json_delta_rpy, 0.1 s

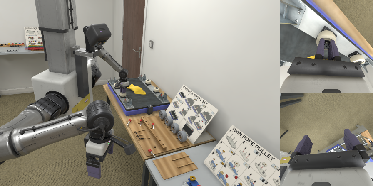R 406 -448 437, 0 0 -100, 0 -100 0, 94. L 142 630 124, 0 0 -100, -90 44 0, 15. Base. Camera 602 -872 932, -18 87 -46, 97 23 7

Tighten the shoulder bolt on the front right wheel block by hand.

{"left": {"position": {"x": 0.6, "y": 0.4, "z": -0.1}, "rotation": {"roll": 0.0, "pitch": 0.0, "yaw": -12.8}, "grip": 0.00}}
